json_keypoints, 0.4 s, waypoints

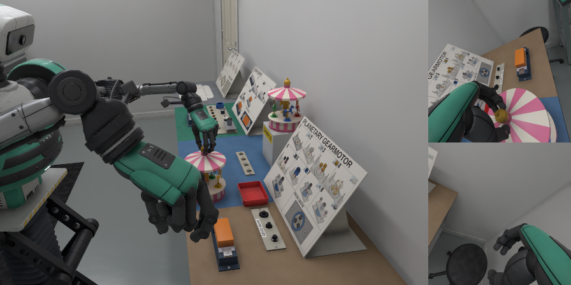R 497 -401 1210, -1 -1 -100, 98 -18 -1, 34, tips 15 22 124, 24 72 126, 6 71 125, -10 40 66, -21 39 60. L 493 284 993, 0 1 -100, -61 79 1, 25, tips 14 -27 124, 24 -67 125, 6 -68 126, -10 -41 59, -21 -41 54. Base. Camera 561 -768 1512, -3 90 -43, 100 1 -4
{"right": {"points": [498.1, -400.0, 1330.1, 470.7, -395.8, 1210.2, 524.0, -405.4, 1209.9], "thumb": [15.0, 22.3, 124.1], "index": [24.2, 71.6, 125.7], "middle": [5.8, 71.1, 125.2], "ring": [-10.0, 40.3, 65.9], "little": [-21.0, 39.1, 59.8]}, "left": {"points": [492.6, 282.9, 1113.5, 479.0, 302.4, 993.7, 506.6, 266.5, 993.3], "thumb": [14.3, -26.9, 124.0], "index": [23.9, -67.0, 124.9], "middle": [6.0, -67.6, 125.5], "ring": [-9.6, -41.2, 59.4], "little": [-21.5, -40.7, 53.8]}, "base": [0.0, 0.0, 0.000]}

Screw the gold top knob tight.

{"right": {"points": [498.7, -400.1, 1329.7, 471.3, -396.0, 1209.8, 524.6, -405.6, 1209.5], "thumb": [15.1, 22.3, 124.1], "ring": [-10.1, 40.4, 65.5], "little": [-20.6, 39.1, 59.8]}, "left": {"points": [490.9, 280.9, 1115.6, 470.0, 284.9, 995.4, 514.1, 279.4, 995.8], "thumb": [14.4, -26.6, 124.1], "index": [23.8, -66.5, 124.8], "middle": [6.0, -66.7, 125.3], "ring": [-9.7, -40.4, 59.8], "little": [-21.2, -40.8, 54.0]}, "base": [0.1, 0.0, 0.000]}
